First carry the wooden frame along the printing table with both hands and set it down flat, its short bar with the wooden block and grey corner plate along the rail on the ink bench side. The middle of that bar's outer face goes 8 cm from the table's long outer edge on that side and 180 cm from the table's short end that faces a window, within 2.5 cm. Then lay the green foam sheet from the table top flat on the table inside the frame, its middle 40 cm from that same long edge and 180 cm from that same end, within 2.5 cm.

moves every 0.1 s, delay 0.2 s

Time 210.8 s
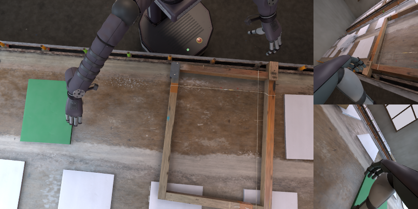C582 R396797282469595497502497400090t515489640i521594641m504594641r488595636l473598621e469699361 L618770361500600500436500576114t515524637i521391641m504391640r487390636l472389618e593660459

R501498501t500506500i500494500m500494500r500494500l500495500 Lt500495502i500506500m500506500r500506500l500504502
R503496500499501499500t500512500i500488500m500488500r500488500l500489500 L502499500500502500500t500489502i500512500m500512500r500512500l501510503
R506493498498503498500t500504501i500498500m500499500r500494500l500495500 L504499497501505500500t500489502i500512500m500512500r500512500
R512488494495505496500t501517500i500492499m500496499r500494500l500494500 L507500491502509499500t500487500i500512500m500512500r500512500l500512500
R518483491493507494500t500504500i500498500m500498500 L511500486502514499500t500488500i500512500m500512500r500512500l500510499
R524478488491510492500t500517499i500489499m500492499 L514500481503518499500t500489500i500512500m500512500r500512500l500510499
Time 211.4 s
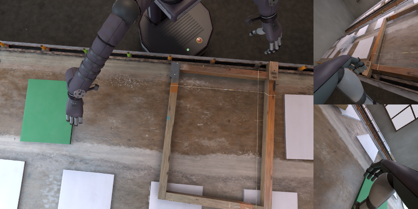C582 R397796282470595496501497400075t515497640i521587641m504588641r488586636l473589621e470698361 L618770361500600501438499578095t515513640i521403641m504403640r488402636l473399621e593660459

R528474485490511491500t499495499i500499500m500497500e517484503 L517500476503522499500t500496501i500502500m500501500r500506500
R531472484490512490500t500505500i500495500m500498500e519484503 L520501472502524500500t500483500i500508499m500504499r500504500l500505500
R532473483489513489500t500491500i500504501m500501501 L522501469501525501500t500495500i500503500m500502500
R533474483489513488500t500495500 L524502466498525502500t501483499i500511499m500507499
R533476483489513488500 L526503464495524503500t500502499i500502500m500501500
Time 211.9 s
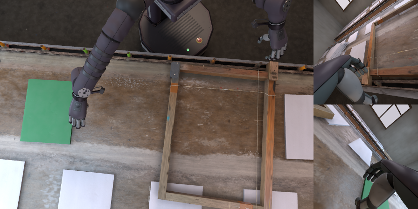C582 R407787276479597488487485402057t515508640i521579640m504582640r488583636l473586621e474692363 L624771352502600505459496591063t515494640i521417640m504414640r488416636l473413620e601664454

R534478484490512488500 L527504462491522505500t500507499i500498500m500501500
R534481483490512488500 L528506462487518507500m500499501
R535484484490512488500 L527507462483514509500t500506500
R534485484490513487500 L526508464480509511500
R535488484490513487500 L524508467479505512500
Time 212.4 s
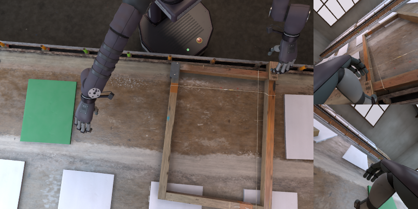C582 R421779268492597477467476409066t515502640i521583641m504583641r488583636l473586621e480686365 L633773337497600497488503599064t515497639i521419640m504417640r488416636l473414620e621677449

R536491484491512487500 L522509470478501514500
R537494484491512487500 L519510472478498514500
R536497484491512486500 L517511474478496515500
R537500485492512486500 L515511476479494515500
R537502485492512486500 L514511478480493515500
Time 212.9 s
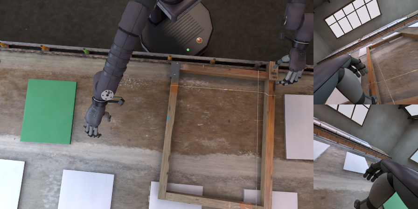C582 R435776261504594466448472419066t515502640i521583641m504583641r488583636l473586621e486683365 L641776323480593471490528596066t515498640i521418640m504417641r488416636l473414620e639693449

R538503485492512486500 L512511480480491516500
R538505485492513486500 L511512481481490516500
R538507486493513486500 L509512482482489516500
R539509486493513486500 L508513482483488516500
R540510487493513486500e514507492 L507513483484486516500
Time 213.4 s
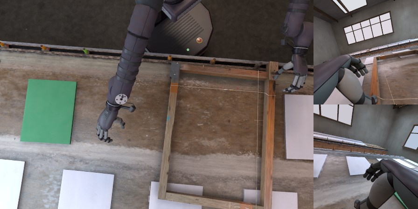C582 R450777254514588454431476432066t515502640i521583641m504583641r488583636l473586621e491683364 L645780313467577445473548584066t515498640i521418640m504417641r488416636l473414620e647708447

R540510487493513486500e508507493 L505513484486485516500
R540511488494513486500e508508493 L503513485488484516500
R539512489494513486500e511509492 L502513485490483516500
R541512489494513486500 L501513486492481515500
R541512489494514487500 L500511487495480515500
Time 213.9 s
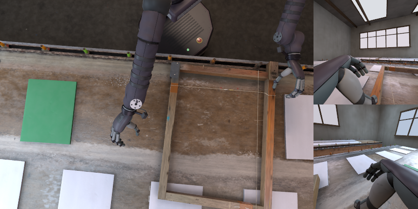C582 R465781247521580444417485447066t515502640i521583641m504583641r488583636l473586621e497686361 L647784305464557426448554566066t515498640i521418640m504417641r488416636l473414620e648719442

R541512490494514487500 L498511489498479514500
R542511490494514487500e513513490 L497510490501479513500
R541510491493515487500e514513490 L495509492504479513500
R542509491493515488500e515514490 L495507493507478512500
R542509492493515488500e519515490 L494506495510478511500
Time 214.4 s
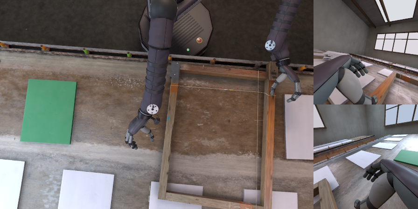C582 R481785242523571434407497464066t515502640i521583641m504583641r488583636l473586621e502690358 L648788299476547415423544546066t515498640i521418640m504417641r488416636l473414620e642723434

R542508492493515488500e521516491 L494505496511478510500
R542507492493515488500 L493504496513479509500
R541506492493515489500 L492504497513480508500
R539505493494514490500 L492503497513482507500
R535504494495512491500 L492503498512484506500
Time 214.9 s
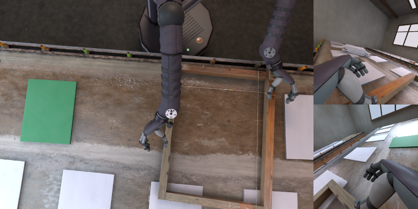C582 R497788238519561423402510483066t515502640i521583641m504583641r488583636l473586621e509695355 L647791296493555417408528526066t515498640i521418640m504417641r488416636l473414620e631718425

R527503496496510493500 L494501499510487505500
R520502497497507494500 L495500500508491504500
R512500499 L497500501
hold
L500499501501499501500
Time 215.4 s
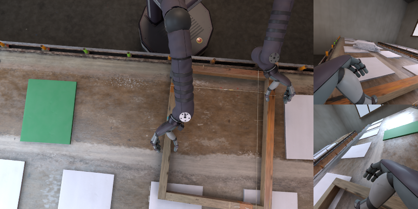C582 R508790235514555418402520497066t515502640i521583641m504583641r488583636l473586621e515700352 L645793296504566425402519512066t515498640i521418640m504417641r488416636l473414620e623718420

hold
hold
hold
hold
hold
R499498501 L500498502
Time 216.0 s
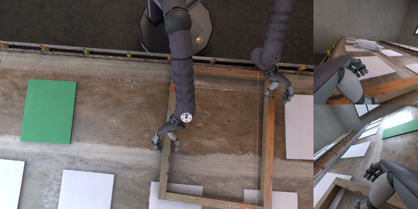C582 R509790235514554417402521498066t515502640i521583641m504583641r488583636l473586621e516701352 L645793295504567426402517511066t515498640i521418640m504417641r488416636l473414620e623718419

L500498503
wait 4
R500504500t500505500i500495500m500495500r500495500l500496500 L500505500t500496500i500505500m500505500r500505500l500505500
R499511499 L499512498
R498524496i500495500m500495500r500495500l500496500 L498524495t500496500m500505500r500505500l500505500
R497534494t500506500i500497499m500499499r500496500l500496500 L498534492t500497500i500503500m500504500r500504500l500504500
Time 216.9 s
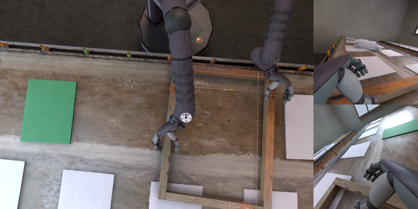C582 R509790234514554417402521498064t515503640i521582641m504582641r488582636l473585621e516701352 L645793296504567426402517511064t515498640i521419640m504418641r488418636l473415620e623718420

R497539493t500501500i500497500m500497500 L498539492
R498538493t500501500i500498500 L498538492t500498500
R499530495499501500500t500506499i500494499m500497499 L499530494t500498500i500502500m500501500
R500521497t501520497i500488497m500494498 L499521497t500490499i500506499m500503499
R499512499t500499500i500501500m499500500 L500512499t500498500i500501500m500501500
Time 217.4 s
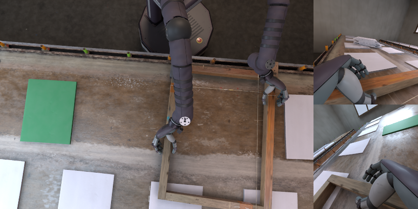C582 R508802232514554417402521498052t515508640i521575641m504576641r488576636l473579621e517711348 L644805293504567426402517511052t516492640i521425640m504425641r488424636l473422620e620728416

Ri500506501m500502501 Lt499502500i500498500m500499500
Rt500489501i500507501
Rt500501500i500496500m500496500r500495500l500495500 Lt500498500i500504500m500505500r500505500l500505500
Ri500496500 Li500504500m500505500
Rt500504500i500496500m500495500r500495500l500495500 Li500504500m500505500r500505500l500505500
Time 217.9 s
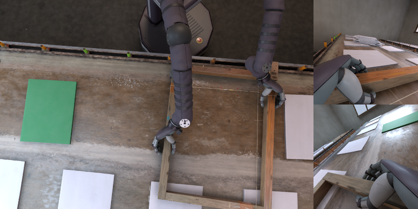C582 R507808231513554417402521498050t515509640i521575640m504575640r488576636l473579621e518716346 L644811291504567426402517511050t515490639i521426640m504425640r488424636l473422620e618733414

Rt500502500i500496500m500495500r500495500l500495500 Lt500498500i500504500m500505500r500505500l500505500
Rt500502500i500496500r500495500l500495500 Lm500505500r500505500l500505500
Ri500496500m500501500r500499500l500495500 Lt500497500i500504500m500505500r500505500l500505500
Rt500504500i500496500l500495500 Lt500496500i500499500m500505500r500505500l500505500
Rt500505500i500496500l500495500 Lt500495500m500499500r500505500l500505500
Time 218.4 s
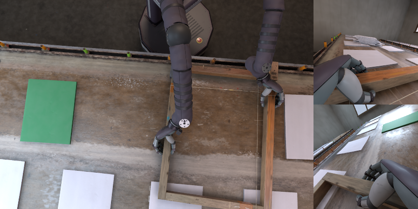C582 R507808231513554417402521499039t515513640i521568640m504568641r488569636l473570621e517716346 L644811291504567426402517511038t515486639i521432640m504434641r488433636l473430620e618733414

Rt500501500i500499500m500499500r500499499l500498500 L499499501t500493499i500503499m500502499
Rt501513498i499493498m500495499r500497499 Lt501480496i499512497m500506497r500503499
Rt502527494i499486495m500492498r500496499l500499499 Lt502467491i499518495m500511496r500505498
Rt503537489i499480493m500490497r500495499l500497499 Lt503464489i499519494m500512495r501506498
Ri499480493r501494499 Lt503463489i499520494m500513496l500502500
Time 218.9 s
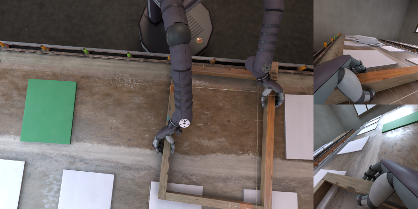C582 R507808231513554417402521498037t515516640i521566641m504569640r487569636l473566621e517716346 L644811291504567426402517511034t515483639i521433640m504435641r487437636l473436620e618733414

Rt503537488i499478492m501488496 Ll499502500
hold
Rr500494498 Lm501513495l500502500
hold
R501498501
hold
Lt502463488l500503499
R501497501 L500498501
R501495501 L500496501
R501492501 L500493501
R501489501 L500490501
R501485501 L500486501
R501480501 L500481502
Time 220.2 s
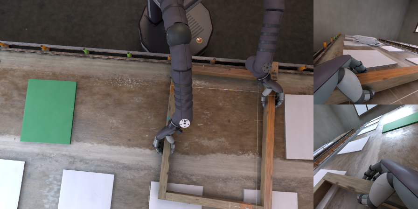C582 R507808231513555417402520498034t515518640i522565640m504568640r487568636l473566621e518716346 L644811291503567426402517511032t515482639i520434640m504436641r488437636l472438621e618733414

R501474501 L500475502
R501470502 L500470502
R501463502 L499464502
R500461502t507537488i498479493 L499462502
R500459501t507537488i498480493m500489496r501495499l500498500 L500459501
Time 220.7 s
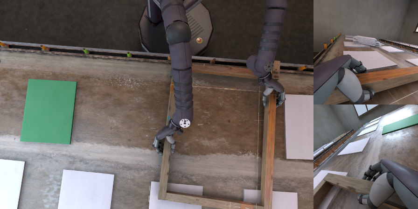C582 R507804231512555417402520499033t512518640i522565640m504568640r487568636l472566621e517713347 L644807292503568426402517511032t515482640i520434641m504436641r488437636l472438621e619729415

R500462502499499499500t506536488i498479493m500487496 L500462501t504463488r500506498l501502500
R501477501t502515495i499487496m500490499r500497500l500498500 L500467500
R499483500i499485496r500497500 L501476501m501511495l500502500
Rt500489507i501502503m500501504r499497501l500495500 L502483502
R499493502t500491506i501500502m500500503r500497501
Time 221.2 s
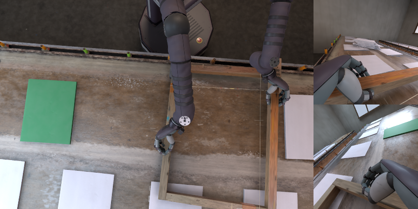C582 R508791231513554417402520498000t515546633i520553638m504554636r488563635l473563621e514704350 L643795292503568426402517511032t513483640i520436640m504437641r487437636l473438621e620722417

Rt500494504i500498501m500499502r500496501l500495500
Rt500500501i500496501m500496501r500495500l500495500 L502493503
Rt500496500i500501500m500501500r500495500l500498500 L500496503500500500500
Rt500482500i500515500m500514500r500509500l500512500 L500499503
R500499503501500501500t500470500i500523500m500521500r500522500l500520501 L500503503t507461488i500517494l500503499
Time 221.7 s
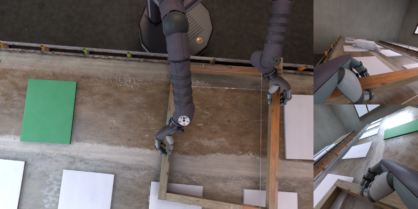C582 R508789231513554417402521498000t515537639i521550641m504551640r488557636l473556621e513703351 L643792291504567426402517511032t513483640i520436640m504437641r487437636l472438621e620721417

R501500504502500502500t500472500i500522500m500524500l500525500 L500510503
R501501505503500503500i500516500m500517500r500513500 L500517502
R501502505504499503500r500507500 L500524502
R501503506505499504500 L500528502
R501503506505499504500 L499527502499499500500
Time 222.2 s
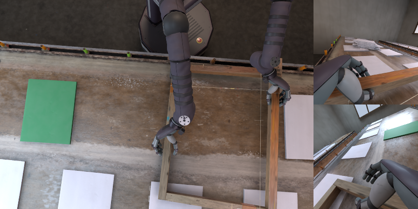C582 R508789231512556418402519498057t515505640i521576641m504578640r487577636l472582621e514703351 L644796291504568426402518511032t514483640i521436641m504437641r487437636l472438621e620722417

R501503507505499504500 L499525502
R501502507505499504500 L498521501
R501502506505499504500 L498516501i499519492
R501501505504499504500 L498511501
R501502504503500503500 L498513501t503466490i499518493m500510496r501505498
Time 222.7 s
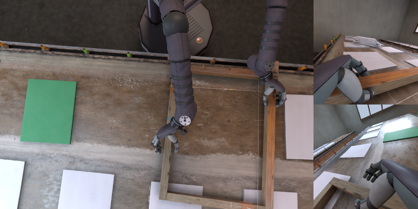C582 R508791233510561422401514498062t515503640i521580641m504581640r487581636l472584621e513703351 L644807292503567426402517511032t515482640i521435641m504436641r487438636l472438621e619730415

R501501503502500502500 L498513501t501484497i499508497m500505498r500502499l500501500
R501500502 Lt499501500i500500501m500499500r500499500l500499500
Lt499503500i500498500m500498500r500497500l500497500
Lt498505500i500496500m500496500r500496500l500496500
L498504502t498511499i500489499m500488499r500487500l501488500
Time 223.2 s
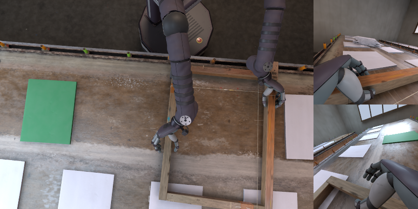C582 R508792235508565424401511498062t515503640i521580641m504581640r487581636l472584621e514704350 L644809291504567425402518511033t518483639i521433641m505435641r487437636l472438621e618732414

L498500502t499509500i500489499r500489500l501489500
Lt499504500i500496499m500494499l500488500
Li500501500l500494500
Lt500498500m500501500
L500499502
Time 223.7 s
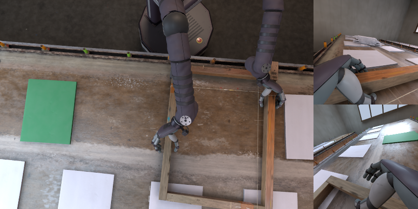C582 R508792234508565425401511498062t515503640i521580641m504581640r487581636l472584621e514704350 L644811291504567426402518511056t515494639i521422640m504423640r487424636l473424621e617733414

Li500501500
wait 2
R500504500t500501500r500496500l500496500 L500499500500500501500r500501500
R501512498t501510500i500495500m500497500 L500498499t500495500i500503500m500501500
R501524494t500504500i500496500m500496500 L501498496501500502500t500494500i500504499
R502533492500499500500t500509499i500495499r500497500l500498500 L501498493502499503500t500494500m500502500
R502539491t500499500i500498500m500497500r500498500 L501498491502499504500t500503500i500498500m499500500l500501500
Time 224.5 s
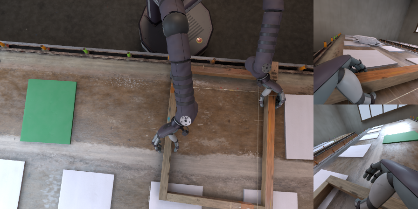C582 R508793234508565425401511498059t515506640i521579641m504580640r487578636l472581621e514705350 L644811291504567426402517511051t515491639i521425641m505424640r487424636l473421621e617734414

R501538492t500507499i500494499m500497499 L500498491503499505500
R500530494t500497500i500500501m500498500 L500498493
R500521497t500507500i500496500m500497500 L501497495502500503500
R501511499t500495501i500503501m500500501
Ri500502500 L501498500500500501500
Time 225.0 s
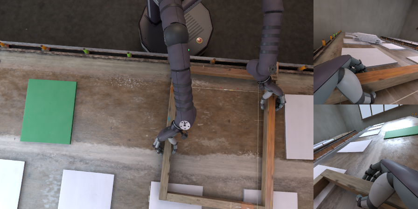C582 R509807231509565425401510497045t515513639i521572640m504575640r488576636l473579621e515717346 L644811288501570428401512510050t515490639i521425640m504425640r487425636l473422621e616737413

R500501501
Rt500504500i500494500m500495500r500495500l500495500 Lt500496500i500504500m500505500r500505500l500505500
Ri500495500
Ri500495500m500494500r500495500l500495500 Li500504500m500505500r500505500l500505500
Ri500499500m500495500r500495500l500495500 Lt500498500i500504500m500505500r500505500l500505500
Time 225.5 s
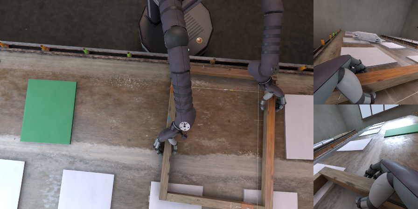C582 R509810230509565425401510497048t515510640i521573641m504573641r488575636l473578621e515720345 L644811287500570429401510510049t515490639i521426640m504426640r487426636l473423621e616739413

Rm500499500r500495500l500495500 Li500504500r500505500l500505500
Rt500503500r500495500l500495500 Lt500497500i500504500m500504500r500505500l500505500
Rt500504500r500498500l500495500 Lt500496500i500504500m500505500r500505500l500505500
R501498501t500505500r500500499l500495500 Lt500496500i500499500m500501500r500505500l500505500
Rt500501500l500495500 Lt500494499i500503499m500501499r500502499l500503500
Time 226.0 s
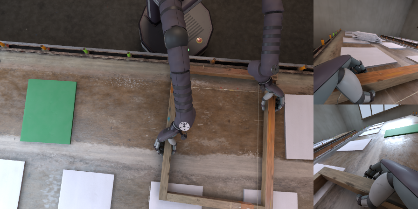C582 R509810230509565425401510497039t515515640i521569641m504569641r487567636l473569621e515720345 L644811287500570429401510510037t515486639i521433640m504434640r487434636l473432621e616739413

Rt501513497i499492498m500495498r500497499l500499500 Lt501480496i499510497m501504498r500504499
Rt502526493i499484495m500491497 Lt503467491i499517494m501509496r501506498
Rt503537488i499479493m500488496r501495499 Lt503464489i499519493m501510496r501506498l500502499
Rt503535488m500488496r501494498l500499500 Lt503464489i499520493m500512496l500503499
Rt503536488i499479493m500487496l500497499
Lt503464489
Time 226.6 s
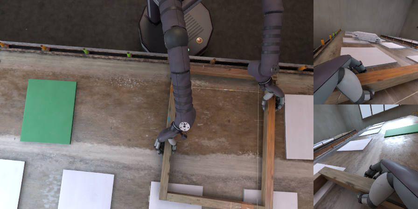C582 R509811230509565425401510497033t515520639i521568640m504568641r488567636l473565621e515720345 L644811287500570429401511511032t515482639i521434640m504435640r487436636l473436621e616739413

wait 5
L499498501
hold
hold
hold
R500496502 L499497502
R500495502 L499495502
R501492502 L499493502
R501489502 L499489502
R501484502 L499485502
R500480502 L499480502
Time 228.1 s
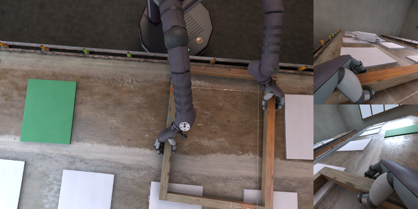C582 R509810230509565425401510497033t515520640i521568640m504568641r488567636l472564620e515720345 L644811287500571429401510511032t515482639i520435640m504435640r487436636l472436620e616738413

R501475502 L499474501
R501472502 L499471501
R501465502 L500464502
R501462502r500495499 L499461502
R501459502 L500460502
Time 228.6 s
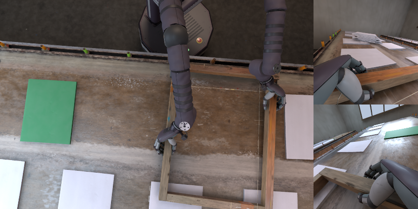C582 R509806230508566425401510497033t514520640i521567640m504568641r488567635l472564620e515716346 L644807287500571429401510511032t515482639i520435640m503435640r487436636l472437620e617735413

R501462502 L500462502
R501468502 L500468502
R501475502 L500474502
R501482502 L499482502
hold
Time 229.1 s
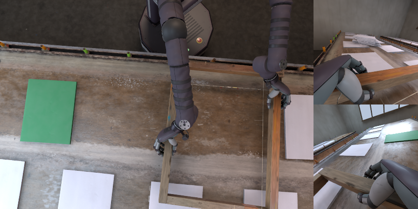C582 R509794230509566425401510497033t514520640i521567640m504568641r487567636l472564620e513709348 L644795287500571429401510511032t515482639i520435640m503436640r487436636l472437620e619727415

hold
hold
hold
R498493503 L497493502
R493491503 L492491502
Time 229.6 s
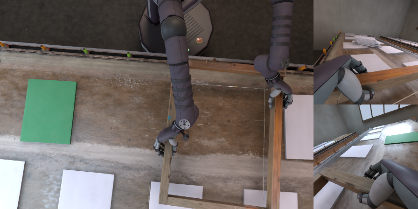C582 R509791230508566425401510497033t514520640i521567640m504568641r487567636l472564620e512707349 L644792287500571429401510511032t515482639i520435640m503436640r487436636l472437620e620726416

R484488504 L483488503
R474486505 L473485504
R462484506 L460482505
R450482507e479487504 L449482506
R440483507 L439483507
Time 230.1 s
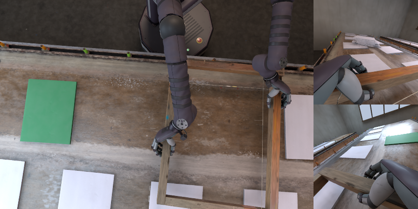C582 R505790230509566425401510497033t514520640i521567640m504568641r487567636l472564620e510705349 L640791287500571429401510511032t515482639i520435640m503436640r487436636l472437620e619724416

R433485508 L432485507
R428488508t505536487m501487495 L426488508
R425490509 L424490508
R423492509 L422492508
R423493509 L422493508
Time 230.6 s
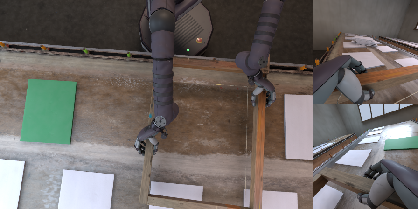C582 R483786232509566425401510497033t514520640i521567640m504568641r487567636l472564620e500700352 L618787289500571429401510511032t515482639i520435640m503436640r487436636l472437620e611717414

R422494509 L421495508
R422494509 L421495508
R422494509 L420496508
R422494509 L421495508
R422493509 L421494509
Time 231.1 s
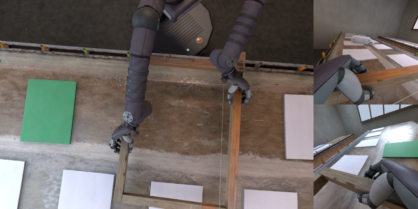C582 R454786234509566425401510497032t515520640i521568640m504568641r487567636l472564620e486700354 L589786291500571429401510511032t515482639i520435640m503436640r487436636l472437620e597715410

R422494509 L421495509499499500500
R423494509 L421496509
R424496508 L423497508
R427500508 L426501508
R431504508 L430506508
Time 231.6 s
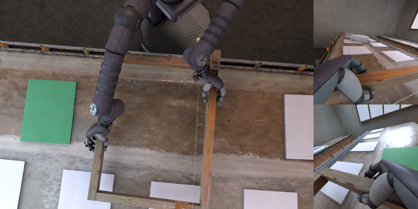C582 R425786236509566425401510497032t515520640i521568640m504568641r487567636l472564620e468706357 L559786293500571429401510510032t515482639i520435640m503435640r487436636l472437620e579718407

R438510508 L437512507
R445516508 L445518507
R457522507 L457524506
R468526507 L469528505
R481529506 L481530504
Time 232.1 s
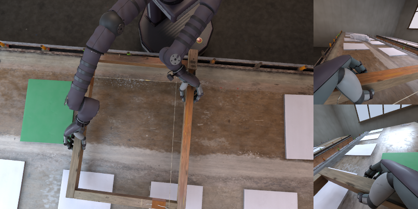C582 R399790237509566426401510497032t515520640i521568640m504568641r487567636l472564620e452722362 L533790295500571429401510510032t515482639i520435640m503435640r487436636l472437620e559727408

R490529505 L491530503
R497527504 L496527503
R500523504t506536487l499498500 L500524502
R501518503 L501519502
R501514503 L501514502
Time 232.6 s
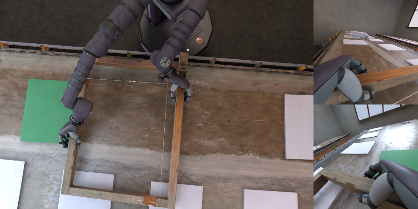C582 R390802238509566425401510497032t515520640i521568640m504568641r487567636l472564620e448738362 L525803296500571429401510510032t515482639i520435640m503436640r487436636l472437620e549740410

R501509503 L501509503
R501505504 L501504503
R502500504
Rr500496499l501498500
hold
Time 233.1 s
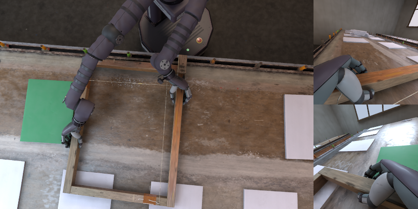C582 R390809238509566425401510497032t515520640i521568640m504568641r487567636l471564621e449745361 L525810296500571429401510510032t515482639i520435640m503436640r487436636l472437620e546746411

hold
hold
hold
L501496503
hold
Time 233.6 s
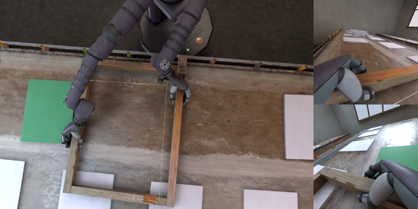C582 R390810238508566425400509497032t515520640i521568640m504568641r488567636l472564621e449746361 L525811296500570429401510510032t515482639i520435640m503436640r487436636l472437620e545747411

R502500502t503519495i499489497m500493497r500498500l501499500 L501498502t502480496i500510497m500506498r500503499l500501500
Rt499500500i500499500m500499500r499500500l500501500 Lt500499500i500500501m500501500r500501500l500501500
Rt500498500i500502500m500502500r500502500l500502500 Lt500502500i500498500m500498500r500498500l500498500
Rt500497500i500504500m500504500r500505500l500504500 Lt500503500i500496500m500496500r500495500l500496500
Rt501490500i500509500m500509500r500508500l500510500 Lt501509499i500489499m500489499r500489500l500488500
